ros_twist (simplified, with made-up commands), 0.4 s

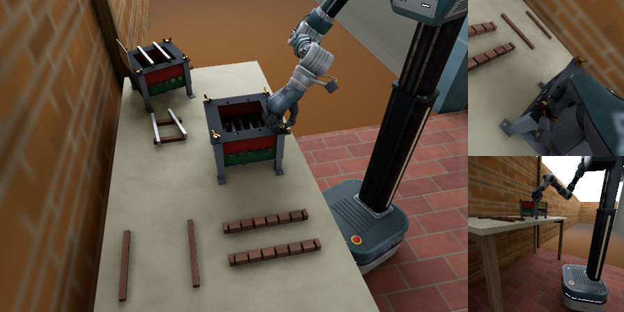R 503 -25 968, 3 0 -100, 99 -10 3, 4, tips 18 32 106, 18 58 107, 6 44 68, -10 41 61, -21 40 55. Base. Camera 995 590 1594, -34 -65 -68, -86 51 -4

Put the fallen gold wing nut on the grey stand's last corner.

twist: {linear: {x: -0.001, y: -0.001, z: 0.000}, angular: {x: -0.01, y: 0.01, z: -0.02}}
gripper: {position: 0.006}
thumb: {thumb_x: 0.001, thumb_y: -0.008, thumb_z: 0.001}
index: {index_x: 0.001, index_y: 0.007, index_z: 0.001}
middle: {middle_x: 0.000, middle_y: 0.000, middle_z: 0.000}
ring: {ring_x: 0.000, ring_y: 0.000, ring_z: 0.000}
little: {little_x: 0.000, little_y: 0.000, little_z: 0.000}
cmd_vel: {linear: {x: 0.000, y: 0.000}, angular: {z: 0.000}}
